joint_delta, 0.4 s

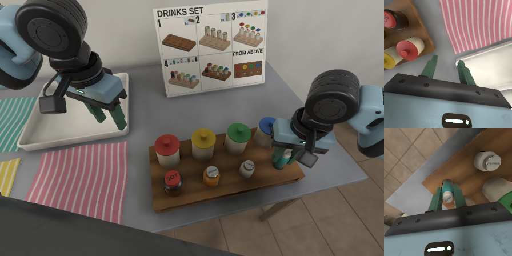R joints 107 41 -83 112 82 -93 70, 462 -168 77, -1 0 -100, -1 100 0, 26. L joints 116 58 -76 124 95 -100 56, 416 255 176, 1 0 -100, 18 98 0, 49. Torso joints 394. Base. Head 12 52. Camera 192 16 490, 60 13 -79, 21 -98 0

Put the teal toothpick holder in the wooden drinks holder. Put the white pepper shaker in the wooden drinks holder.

R489500495499488508499496 E500500
